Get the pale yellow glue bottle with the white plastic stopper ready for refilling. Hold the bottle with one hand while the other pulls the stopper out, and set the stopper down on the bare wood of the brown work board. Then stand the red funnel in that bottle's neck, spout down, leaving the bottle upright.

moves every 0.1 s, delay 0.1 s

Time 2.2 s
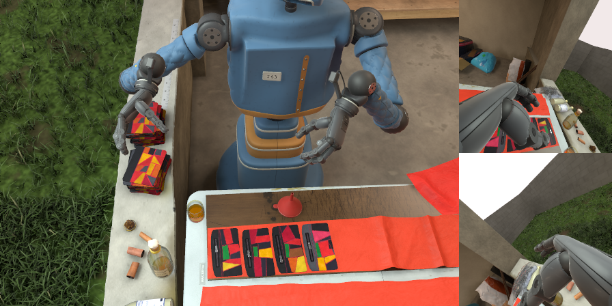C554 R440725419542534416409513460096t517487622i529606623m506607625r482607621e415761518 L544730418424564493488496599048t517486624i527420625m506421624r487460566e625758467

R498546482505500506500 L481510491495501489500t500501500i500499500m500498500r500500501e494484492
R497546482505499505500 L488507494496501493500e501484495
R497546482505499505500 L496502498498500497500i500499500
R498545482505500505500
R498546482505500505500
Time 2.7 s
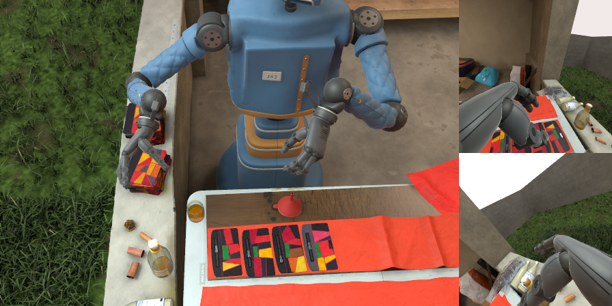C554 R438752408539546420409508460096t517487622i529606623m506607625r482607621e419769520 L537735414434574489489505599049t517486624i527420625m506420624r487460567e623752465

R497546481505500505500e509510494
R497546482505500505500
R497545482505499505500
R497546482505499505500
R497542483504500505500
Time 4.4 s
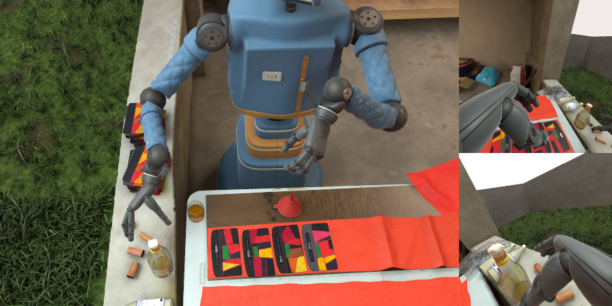C554 R435793392532562429409500459096t517487622i529606623m506607625r482607621e428778513 L537735414434574489489505599050t517486624i527420625m506420624r487460567e623752465

R504505493501500500500t500501500r500498500
R508514483t500507502i500496501m500498500
R512522475500500501500t500501501i500498501
R513526472500500501500t500510503i499493502m500493500r500495500
R513523474t500504500i500496500m500498500r500498500
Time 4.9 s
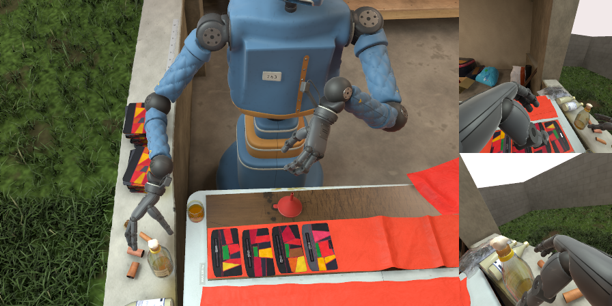C554 R438802383532563429409500459096t517491623i529603624m506605625r482605621e437781504 L537735414434574489489505599050t517486624i527420625m506420624r487460567e623752465

R511518479t500505500i499494500m500495500r500495500
R508512485m500495500r500495500
R505508491t500501500
R503503496t500499500
Rt500508503i500493501m500498500r500495500
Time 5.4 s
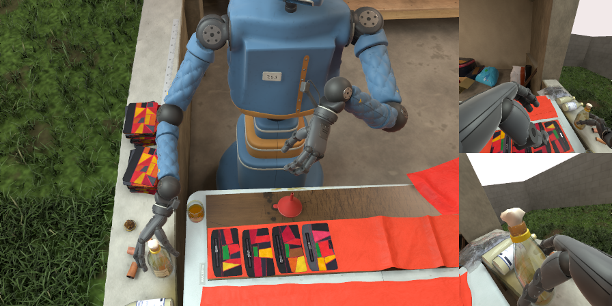C554 R443810374532563430409500459086t517495623i528597625m506598625r483597621e445782496 L537735414434574489489505599050t517486624i527420625m506420624r487460567e623752465

Rt500521503i499486501m500494500r500499500
Rt500526502i499483501m500492500r501494500
Rt500496498i500500499m500496500r500496500
Rt500485497i500504499m500495500r500495500
Rt500493499i500498500m500498500r501494500
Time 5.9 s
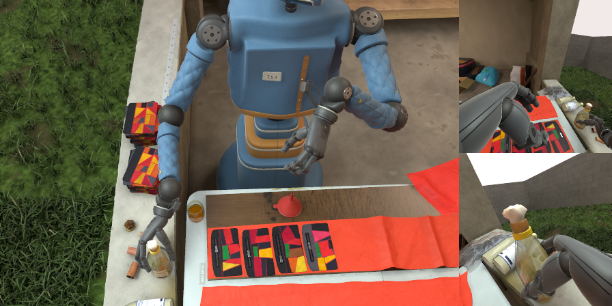C554 R443810373532563429409500459067t517507626i527589625m506592625r483591621e445782496 L537735414434574489489505599050t517486624i527420625m506420624r487460567e623752465

Rt501514500i499489500m500493499r501493500
Rt501532499i499481499m500490499
Rt501530498i499483499m500490499
Rt501527496i499483498m500489499r500497500
Ri499482498m500488499r500495500
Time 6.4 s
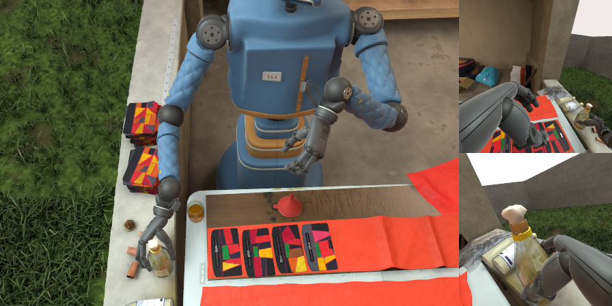C554 R443810373532563429409500459061t516509625i527584625m506588624r484585621e445782496 L537735414434574489489505599050t517486624i527420625m506420624r487460567e623752465

Rt502527496
hold
Rr500496500
hold
hold
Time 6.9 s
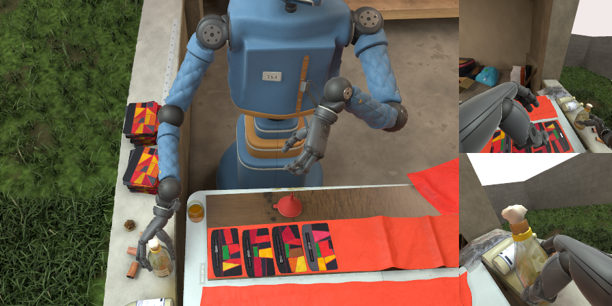C554 R443810373532563429409500459061t516507624i527583625m506586624r484583621e445782496 L537735414434574489489505599050t517486624i527420625m506420624r487460567e623752465

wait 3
Rt504529497r500496499
hold
R500493501 L499498501500501499500t500498500i500501500
R500482501e494493497 L496498500499503497500t500491499i500504500m500504500r500500498
R501468501 L492498500499504495500t500498500i500501500m500501500r500500499
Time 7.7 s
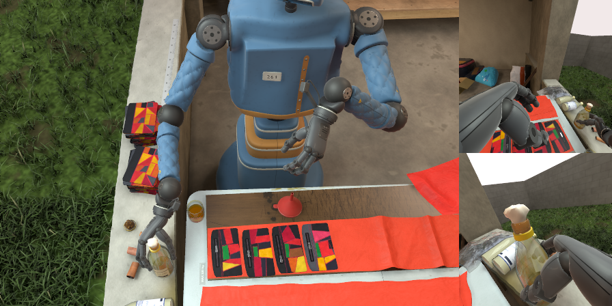C554 R442808373532563429409500459061t517507625i527583625m506586624r484582621e444781496 L536735414435575490491506599047t517484624i526421625m506420624r487460567e622751465

R501458502 L488498500499505492500t500490499i500505500m500505500r500500498
R504455503500498500500 L487499499498506491500t500504501i500499500m500500501r500500501
R509455505500496500500 L487498498498507491500t500504500
R519463511500492501500e487489500 L487498498499507491500i500498500m500498500
R531473518500486501500 L486498499499507492500
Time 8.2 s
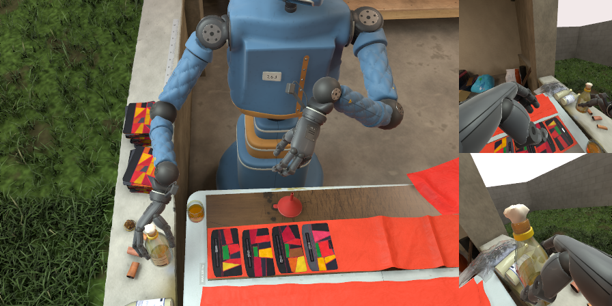C554 R447786376536564432412500453061t517507625i527583625m506586624r484582621e437776496 L529735413448585495504508600045t517484624i526422625m506422625r487460567e615743461

R538485522500483500500 L486499499498506492500
R541494523500482500500 L487499499498506491500
R542498523501481500500 L486499499498507491500
R542498523501481500500 L486498498498507491500
R541498523500481500500e492496506 L487498498499506491500
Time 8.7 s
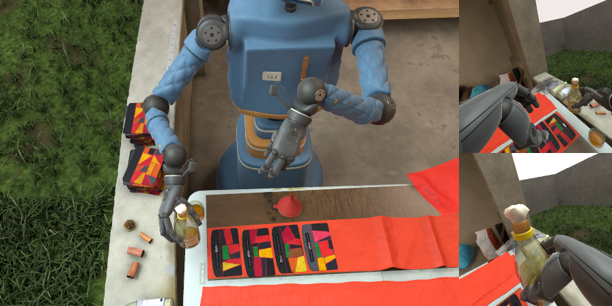C554 R470783388556564448433500426061t517507625i527583625m506586624r484582621e432775502 L521736411463593498519509598047t517485623i526422625m506422624r487460567e607735460

R541499523500481500500e493495504 L486499499499506492500e485482499
R541498523500481500500e496496501 L486499500498507492500e487478499
R542498523500481500500e498497498 L487498499498507491500e487476500
R542498523500482500500t502529496i499484498e500497496 L487498499498506491500e485475501
R542498522500482500500 L486499499498506492500e482476502
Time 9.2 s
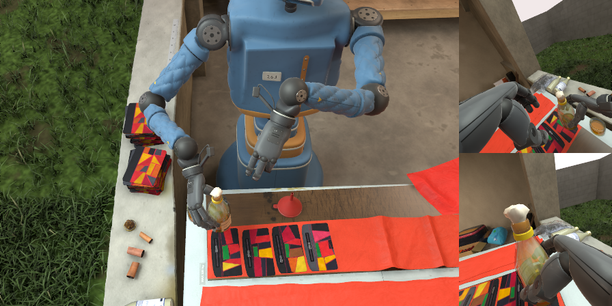C554 R493784401571565472463500407061t517507625i527583625m506586624r484582621e429773503 L513736410480598499533507594047t517485623i526422625m506422624r487460567e599723460

R539498521500483500500 L487499500499506493500e484480504
R532498517501486500500 L490499500499505494500e485485504
R522497512500490500500 L494498500499503496500e488490503
R510497506 L498499501499502498500
R503497502500499500500
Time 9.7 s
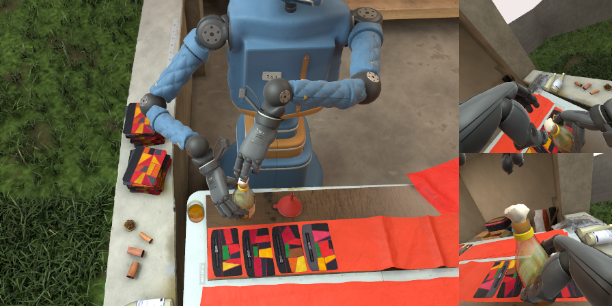C554 R508784409575565488484500401061t517507624i527583625m506586624r484582621e431773501 L508736409490599499541505591047t517485623i526422625m506422624r487460567e592715462

L501498502500500500500
hold
hold
L502499501
hold
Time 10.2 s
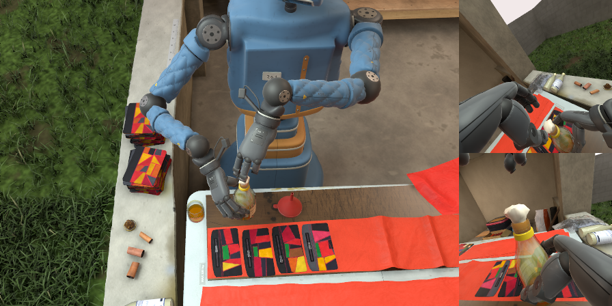C554 R508784409575565488485500401061t517507624i527583625m506586624r484582621e431773500 L508736409490599499541505591047t517485623i526422625m506422624r487460567e592715462

hold
hold
L500514501e502502499
L499528500501500501500t500498500i500502500m500502500e505503498
L500528499t500493500i500503500r500500499e504503498
